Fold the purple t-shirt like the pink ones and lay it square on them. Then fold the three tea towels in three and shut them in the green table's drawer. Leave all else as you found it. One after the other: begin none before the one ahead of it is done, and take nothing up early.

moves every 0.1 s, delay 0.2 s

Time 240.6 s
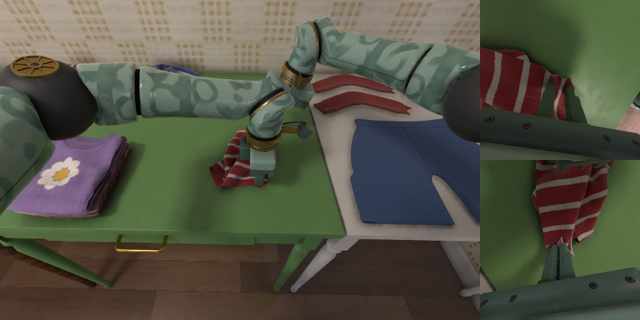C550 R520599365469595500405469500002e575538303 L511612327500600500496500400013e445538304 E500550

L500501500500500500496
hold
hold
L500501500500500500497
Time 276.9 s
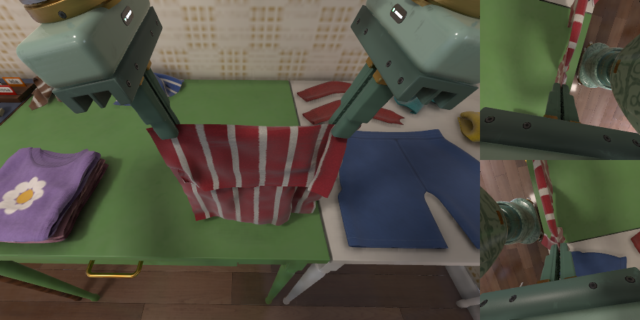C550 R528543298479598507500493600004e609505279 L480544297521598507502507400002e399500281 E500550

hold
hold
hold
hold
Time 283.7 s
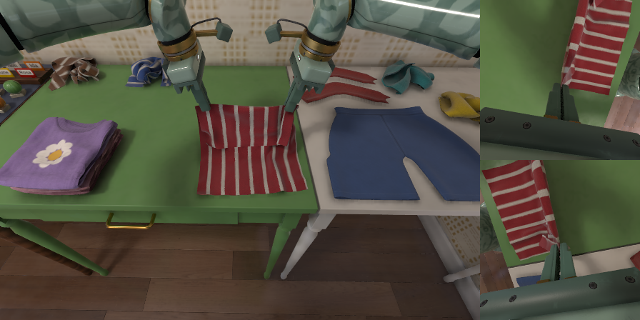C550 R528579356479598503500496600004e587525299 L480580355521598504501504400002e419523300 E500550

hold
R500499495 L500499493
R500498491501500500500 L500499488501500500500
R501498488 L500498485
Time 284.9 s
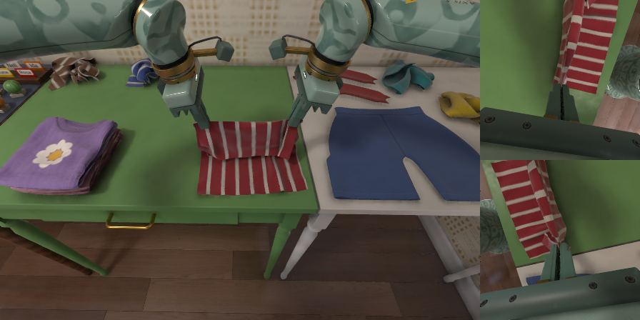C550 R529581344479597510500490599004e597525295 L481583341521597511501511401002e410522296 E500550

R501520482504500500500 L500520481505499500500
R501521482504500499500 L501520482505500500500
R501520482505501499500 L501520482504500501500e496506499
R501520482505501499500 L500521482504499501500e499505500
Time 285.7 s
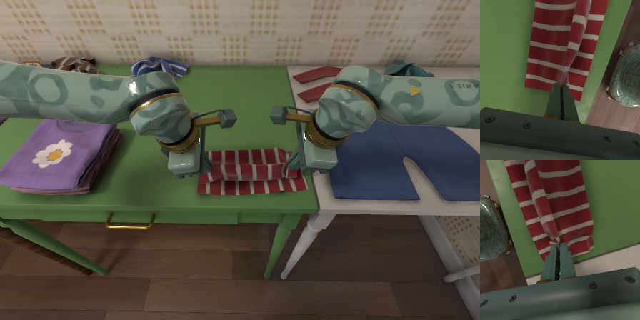C550 R529599328481595524501476597004e607534290 L482601325519595524503524403002e404528294 E500550

R501510491502501500500e501502499 L501510491501500500500
R501508493 L500509492501500500500
R501507494 L499507494
R501506495 L500505496
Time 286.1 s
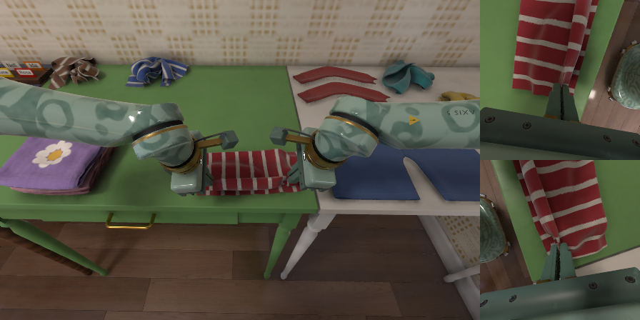C550 R530605323481594527502473596004e608537289 L482606320519595527503526404002e404532295 E500550

R501504497501500499500 L500504497501500500500
hold
R500500499
R500500499500500500500
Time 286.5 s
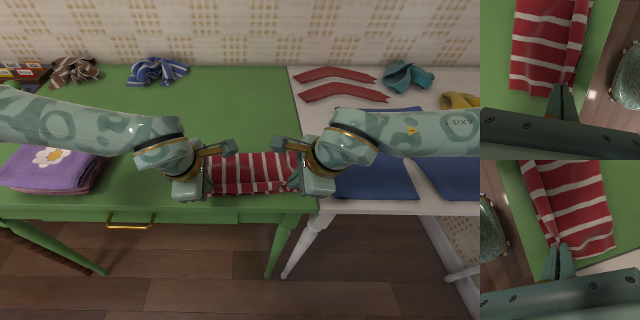C550 R530607322481594527502473596004e609538288 L482608319519594528503528404002e404533295 E500550

hold
R500500500500500500510 L500500499500499500510
R500499500500500500506 L500499499500500500508
R500499499
L500499500500500500500
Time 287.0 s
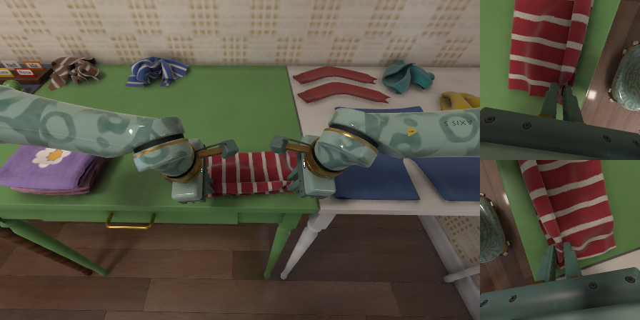C550 R530607322481594527502473596014e609538288 L482609319519594528504527404012e404534295 E500550

R500499499500500500497 L500499499500500500497
L500500499500500500509
R500500500500500500504
R500500500
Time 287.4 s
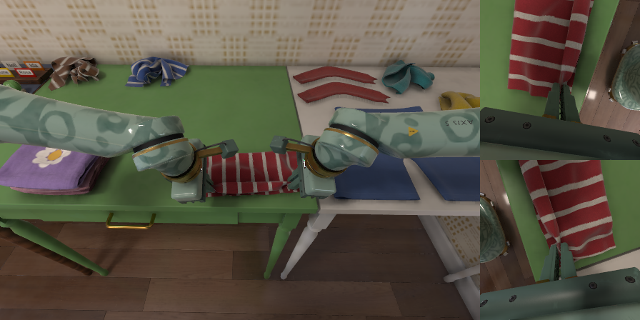C550 R530607322481594527502473596005e609538288 L482608319519594528503527404006e404533295 E500550

R500500499500500500507 L500499500500500500507
R500499499 L500498499
R500497499500500500505 L500497499500500500505
R500494498 L500495498500500501500
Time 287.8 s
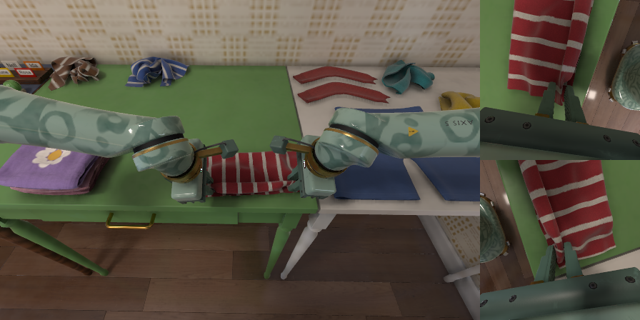C550 R530607322481594527502473596016e609538288 L482609319519594527503527404016e404533295 E500550

R501492497501499499503 L499492497500501501503
R502489497501498498500 L499488497501502502500
R501485498501497497500 L498485498501503502500
R501483500501495497500 L498484499501505503500
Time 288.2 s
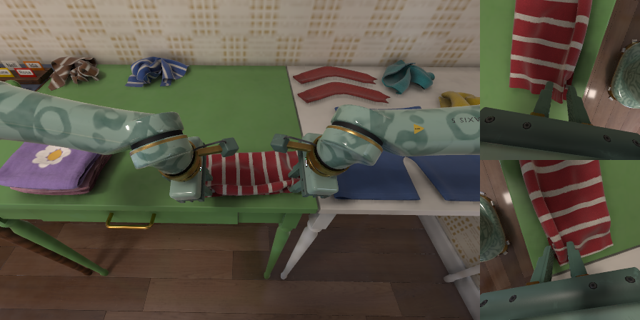C550 R530605321481594527501472596024e609537288 L482607318518595527502527404024e404532295 E500550

R501484501500493497504 L496483502501506504503
R502482504500491496500 L495481504501509504500
R502481506501488495500 L494479507500512505500
R501480508501485494500 L492478509501515506500
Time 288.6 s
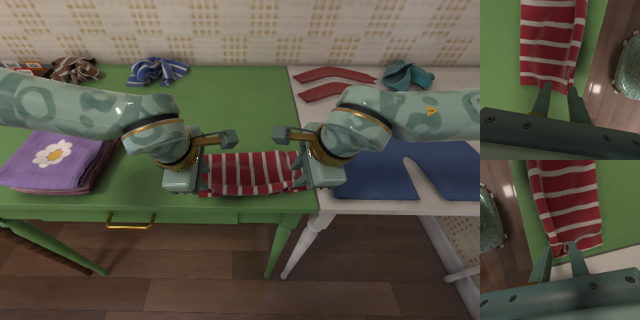C550 R531598321483595527491471595028e609532288 L480599318516595528492529405027e403526294 E500550

R501479509501484493500 L492477510501517507500
R501480510501483493500 L491479511501517507500
R502481510501482494503 L491479512501517507503
R502482510501483494500 L491481512501517506500
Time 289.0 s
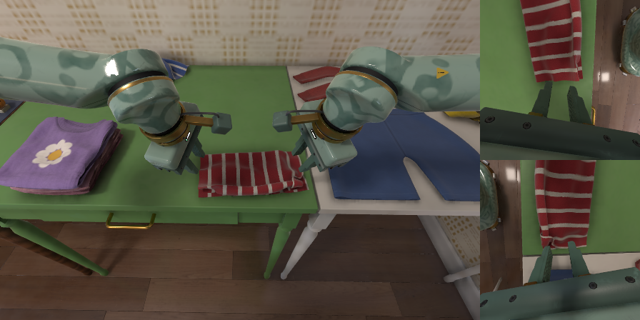C550 R531589325487596525467472590028e607525288 L477589323513596525468528410027e402519292 E500550

R501483510502484494500 L492483512502517506500
R500485510502485493500 L492485511502515507500
R500487510502485493500 L492486511501515507500
R500488511501485494500 L492487512501515506500
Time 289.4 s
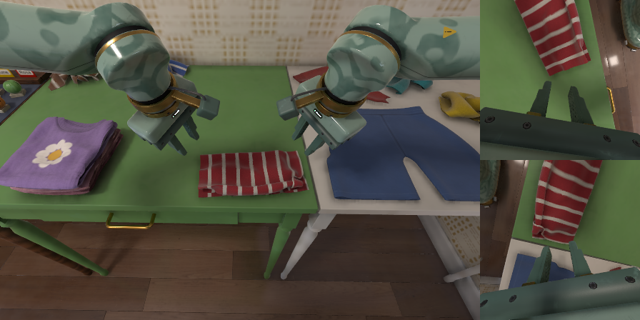C550 R532581330489596524443474578031e605519289 L473581328510596524444526421030e402513290 E500550

R500488511501485494500 L492488512502515506500
R500488511501485494500 L492488512502515507500
R499488512501485494500 L493488512501515507500
R500489513501485493500 L493489514501515507500
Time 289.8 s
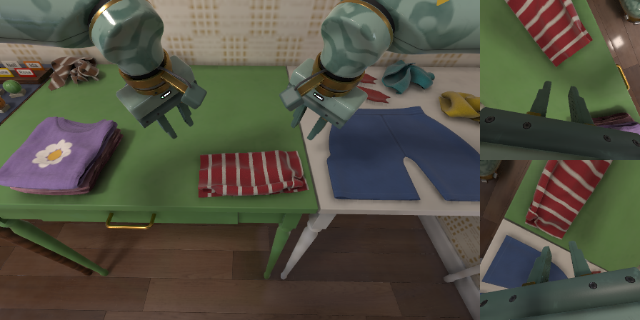C550 R532576335493597524424479562031e601514290 L470576334507597524425521437030e403508288 E500550

R500491513501485493500 L492491514501515507500
R500491513501485493500 L492492514501515507500
R500493512500486493500 L493492513500514507500
R500495507500491496500 L495495508500509504500
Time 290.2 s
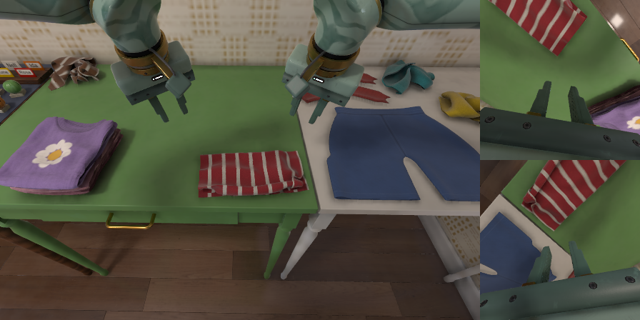C550 R532572340497597524412486545031e596510291 L466572339503597524412514454030e405505288 E500550

hold
hold
hold
hold
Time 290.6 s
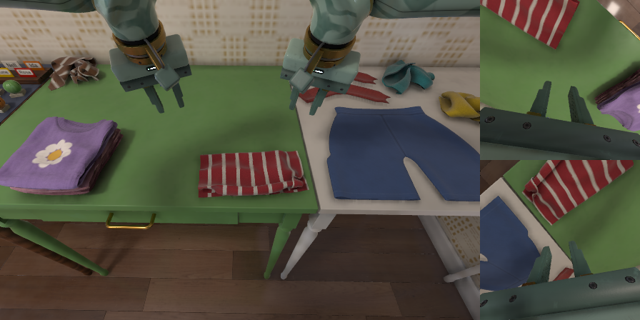C550 R532570344500597524406492532031e593508292 L464570343500597524406508466030e406504288 E500550

hold
hold
L501500500
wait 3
B501502500
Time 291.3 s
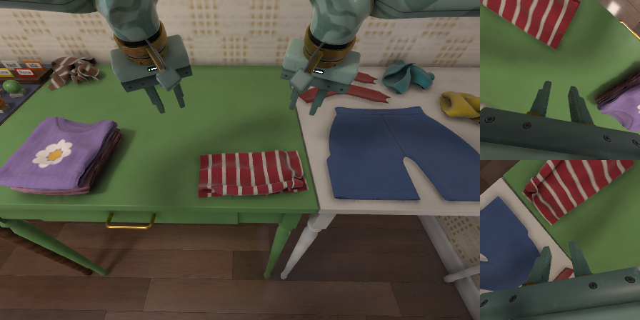C550 R532570344500597524406492533031e593508292 L465571343500597524406508466030e407504288 E500550

B503508500
B506517500
B509527500
B511535501
B514542501
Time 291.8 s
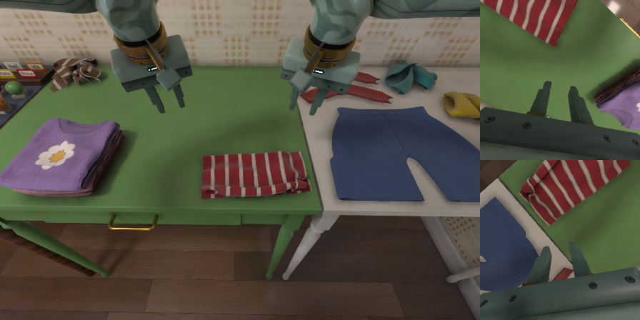C550 R532570344499597524406491533031e593508292 L464570343500597524406508466030e406504289 E500550

B516548500
B518553500
B519557501
B520559501
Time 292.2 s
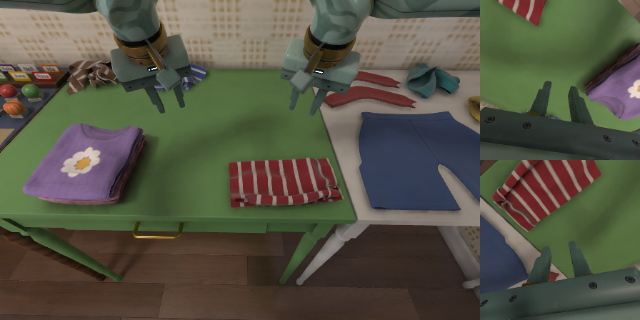C550 R532570344500597524406491533031e593508292 L464570343500597524406508466030e406504289 E500550

B520560500
B520559500
B519557501
B518554501
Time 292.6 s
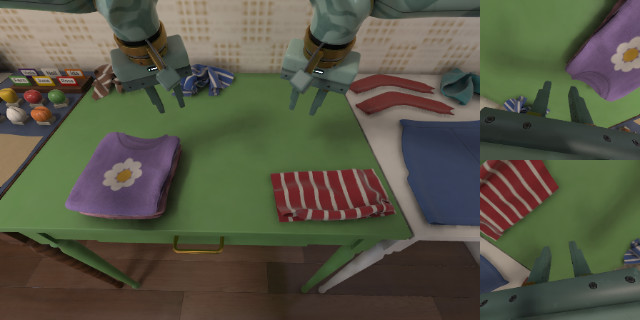C550 R532570344500597524406492533031e593508292 L465571343500597524406508466030e407504288 E500550

B516548500
B514542500
B512536500
B509527501
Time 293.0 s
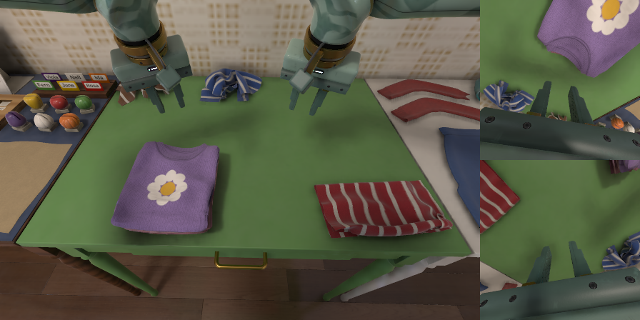C550 R532570343500597524406492533031e594508291 L465571343500597524406509466030e407504288 E500550

B506519501
B503509500
hold
hold
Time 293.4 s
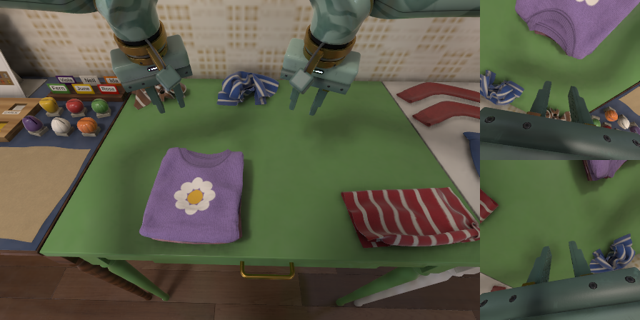C550 R532570343500597524406492533031e594508291 L465571343500597524406509466030e407504288 E500550

hold
hold
hold
L500499499
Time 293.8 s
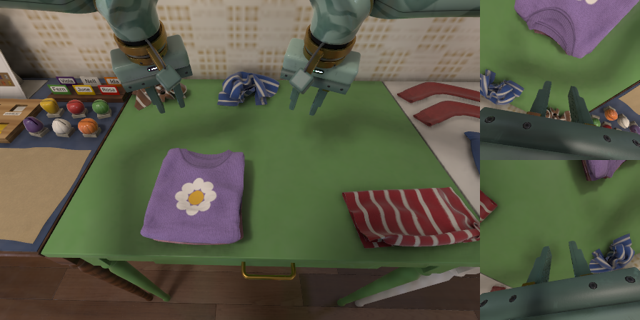C550 R532570344500597524406492533031e593508292 L464570343500597524406508466030e406504289 E500550

hold
hold
R500500500 L500500500
R500506500e501506502 L500506500e499508503
R500515500e502515505 L500515500e497519506
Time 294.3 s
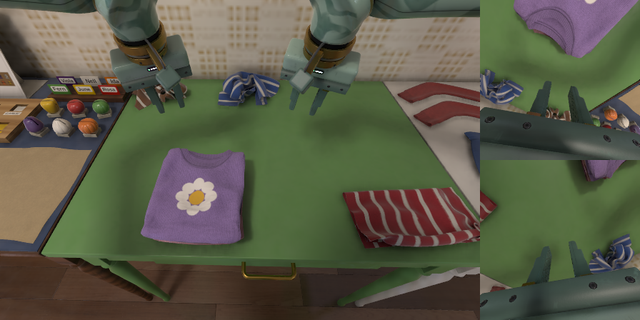C550 R532570344500597524406492533031e593508292 L464570343500597524406508466030e407504288 E500550

R500523501499500500500e504524508 L500523501499500500500e494527508
R500526501e504526509 L500526501e495529509
R500527500e504527509 L500528500e494529509
R500524499e504525508 L500525499e494527508
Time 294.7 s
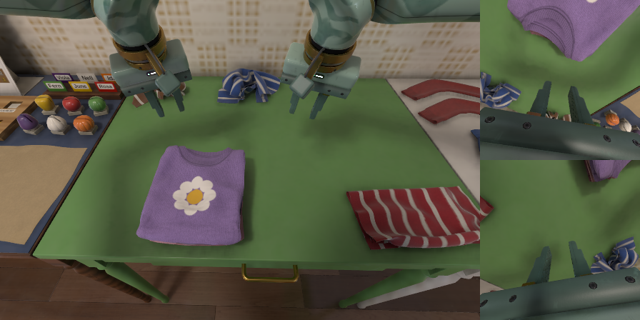C550 R532571341500597523406492533031e594509291 L464571341500597524406508466030e405506288 E500550

R500520499e504522507 L500520499e495524507
R500518499e504521507 L500517498e494523507
R500512499501500500500e505516505 L499512498e494520506
R500503497e503510503 L499504498501500500500e496512503
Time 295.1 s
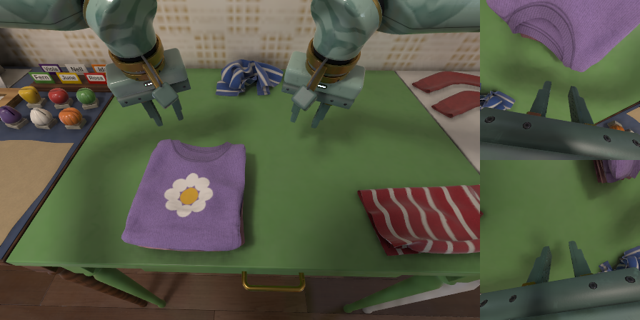C550 R532572335500597523406492533031e596509289 L465572335500597523406508466030e403508286 E500550

L500499498e498505501
hold
hold
L500501500
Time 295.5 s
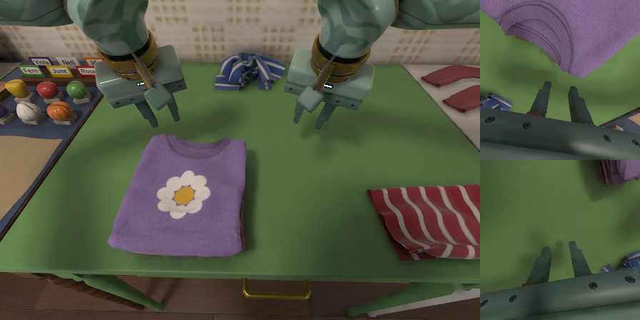C550 R532569332500597524406492533031e598508287 L464569331500597524406509466030e401507284 E500550

R500500501 L501500501
R496489511503498502500 L507488511503502498500
R491476524507496505500 L514475524506505495500
R489474532509495506500 L518473531508506494500
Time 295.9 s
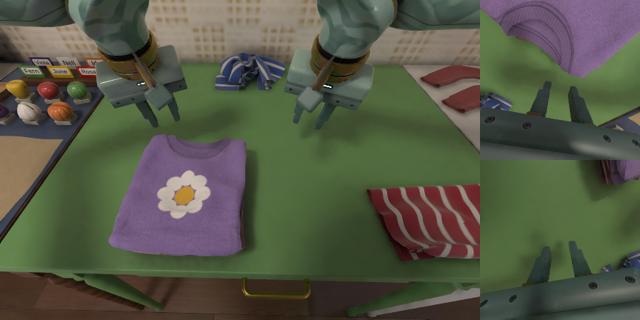C550 R532569332500597524406492533031e597509287 L465569332500597524406509466030e401508284 E500550

R490478533508495506500 L518478533508505494500
R490484534508495506500 L518484534508505494500
R490490535508495506500 L518489535508505494500
R489496534508495505500 L517497534507505494500
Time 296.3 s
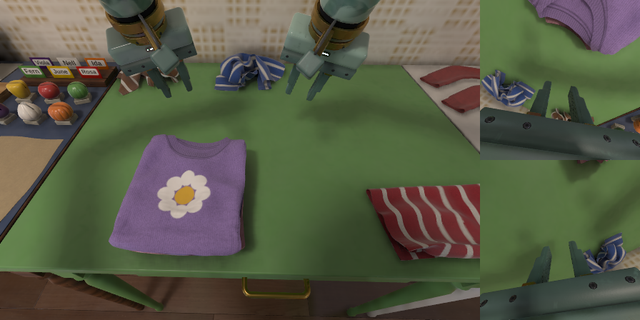C550 R528559345490594534405481525031e595508288 L471559344510594534405519475030e405506287 E500550

R490502535507496505500 L516502535507504494500
R490508535506497505500 L515509535507503495500
R490512536506496505500 L516514536507504495500
R491518536506496505500 L516521536506504495500
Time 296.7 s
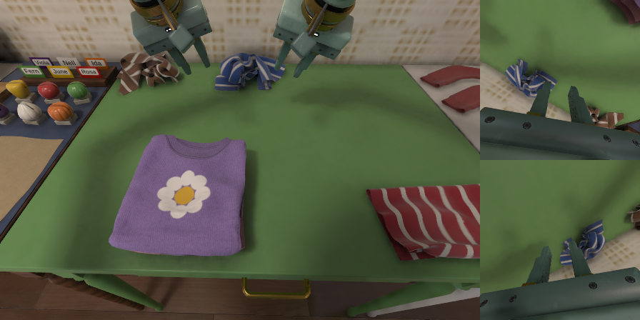C550 R523557360480588542405471516031e591512292 L479557360520589542406529484030e412511291 E500550

R492522535506497505500 L514526535505503495500
R494517523 L509519523
L503507508502500499500
hold
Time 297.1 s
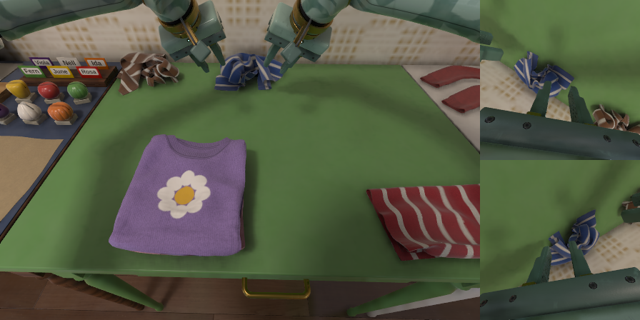C550 R519565376471583548407463508031e585521296 L485566376528583548407536492030e420521297 E500550

R500499498501500500500 L500499499
L500501500
hold
hold
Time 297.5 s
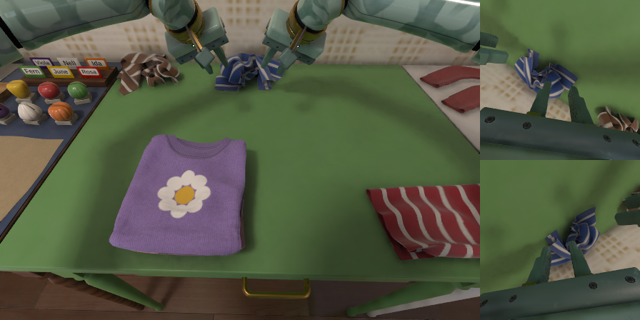C550 R519566378471582549407463507031e584523297 L486568378529582549408537492030e421522298 E500550

hold
R500499499 L500498499
hold
hold
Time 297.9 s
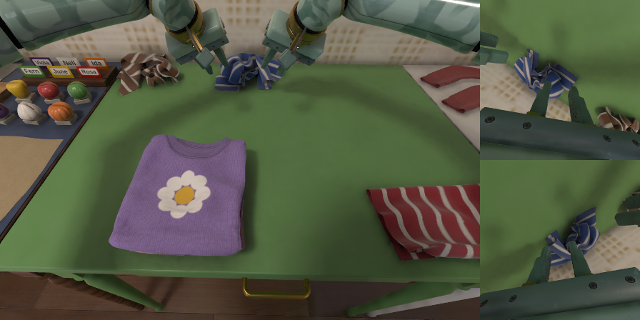C550 R519567378471582549407463507031e584523297 L486568378529582549408537492030e421522298 E500550

hold
R503499500500499499503 L501507507501502506500
R506500502501498498505 L502515514502504513500
R507501503501498498500 L504517516502504514500
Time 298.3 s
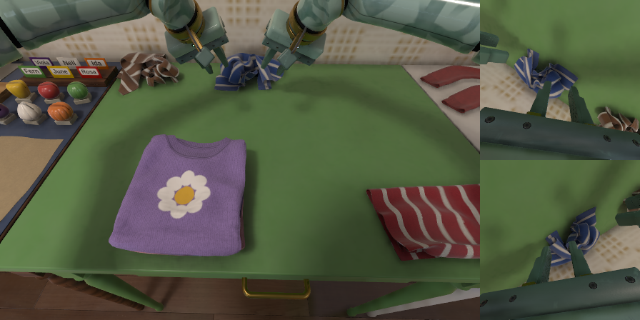C550 R519567378471582549407463507031e584523297 L486568378529582549408537492030e421522298 E500550

R506501502500499498500 L503515514501503513500
R505500502501499498500 L501515513501503512500
R505501502501498498504 L502514512501502510497
R506501502500498498500 L502514510501501508497
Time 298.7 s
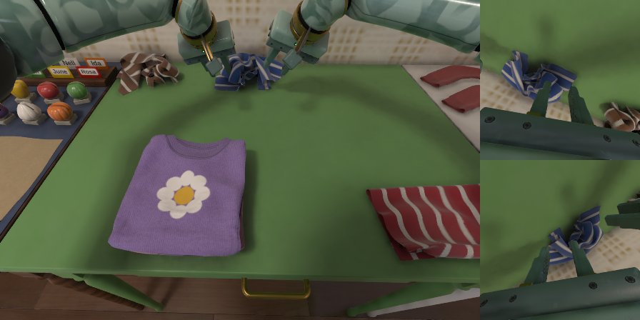C550 R521567379472583549406465505036e584523297 L487575384516586549402519498030e434524300 E500550

R505501502500499498500 L501513508501501507500
R504500501501499497500 L500513506500500505500
R504501501501499497503 L501513505500499503500
R504501501501499498500 L501512506501499503500
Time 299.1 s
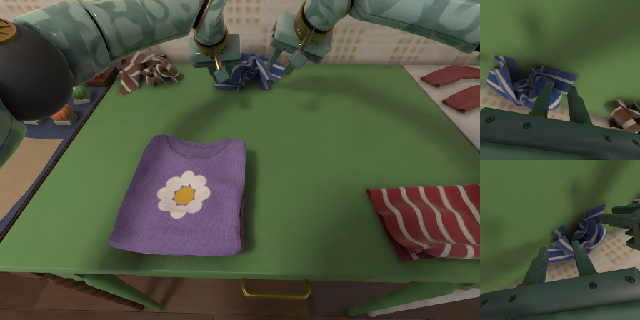C550 R523568380473583549405468502040e584523297 L487581389506587550400506501027e446528301 E500550

R504501501500499498500 L501512505501499503500
R504501501500499498500 L501511503
R503501501500499498500 L500509502500500501500
L499505501
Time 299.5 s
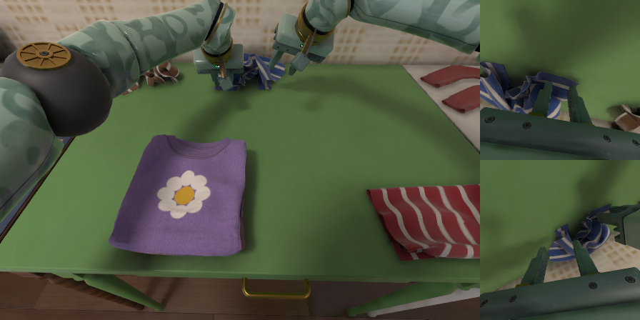C550 R525568381475583549404471500043e584523297 L488586392501587550400501500027e454533300 E500550

hold
hold
hold
hold
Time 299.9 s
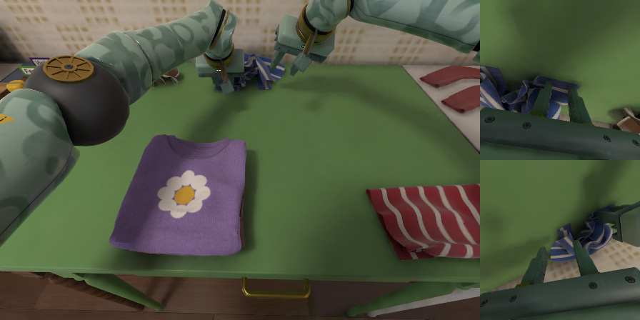C550 R526569382477584549404473499043e584523297 L488589393500587550400500500027e458535300 E500550

hold
R500500501
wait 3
L500503499499500500496
hold
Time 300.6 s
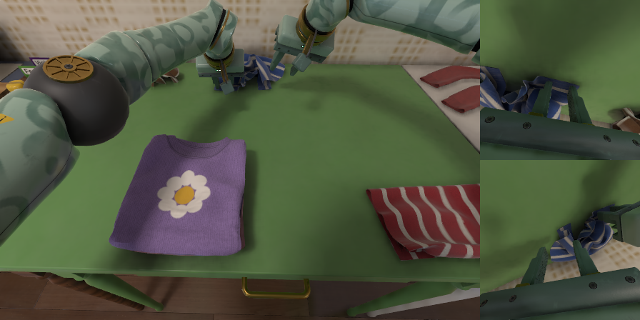C550 R526569382477584549404473499043e583523298 L488589393500587550400500500027e458535300 E500550

hold
hold
L500503499500499499495
hold
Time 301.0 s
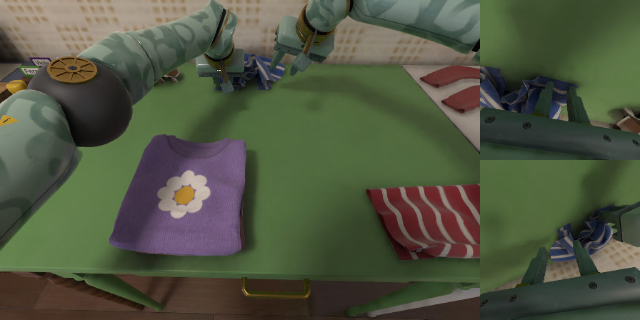C550 R526569382477584549404473499043e583523298 L488589393500587550400499500023e458536299 E500550

hold
hold
L500503499499500500495
hold
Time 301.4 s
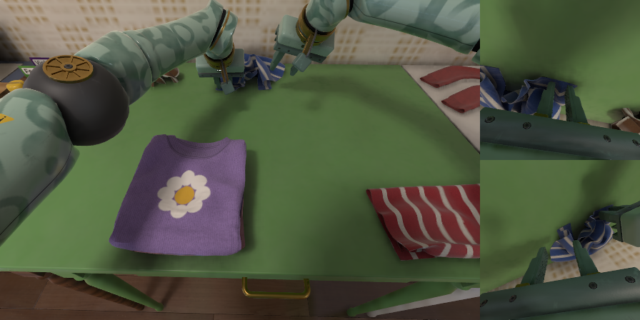C550 R526569382477584549404473499043e583523298 L488589393500586550400500500018e457535300 E500550

hold
hold
L501503499500500500496
hold
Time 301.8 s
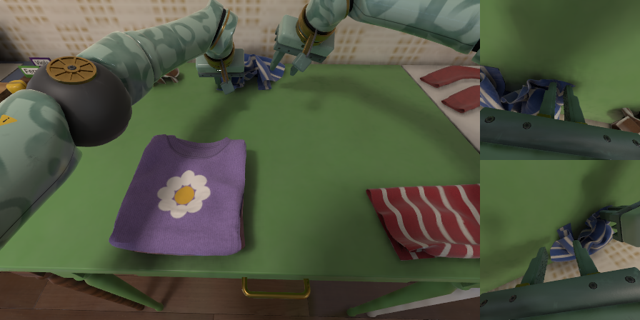C550 R526569382477584549404473499043e583523298 L487589393499587550400500500014e458536299 E500550

hold
hold
L500503499499500499497
hold
L500503499499500500503
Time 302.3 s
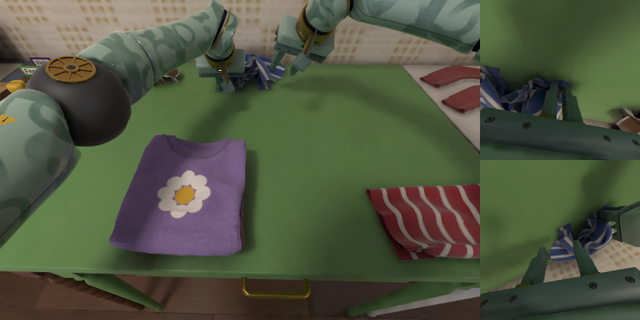C550 R526569382477584549404473499043e583523298 L488589393499586550400499500009e458535300 E500550

hold
hold
hold
L500503499500500499495
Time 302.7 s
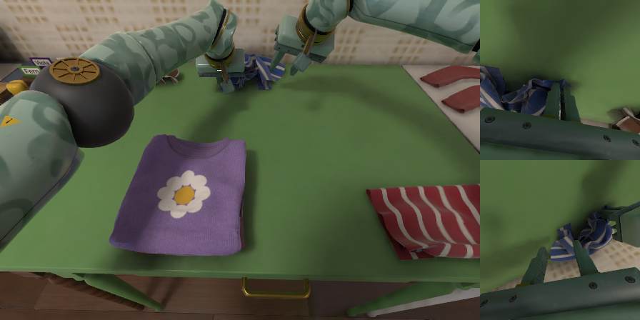C550 R526569382477584549404473499043e583523298 L488589393499587550400499500005e459536299 E500550

hold
hold
hold
hold
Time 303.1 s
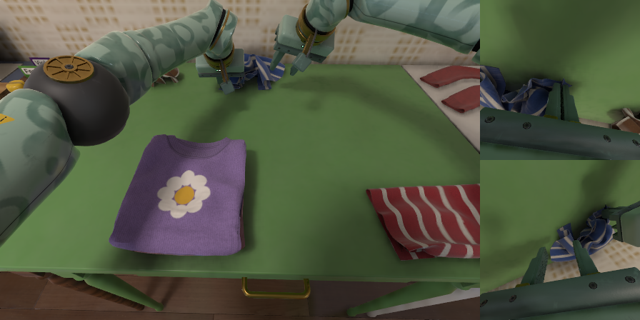C550 R526569382477584549404473499043e584523298 L488589393500586550400500500002e458535300 E500550

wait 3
R497504502501500497500 L498496498499500497500
R495507505501500495500 L496490497499500495500
R493508505500499494500 L493485496500500493500
R494507504500499495500 L491484495500499493500
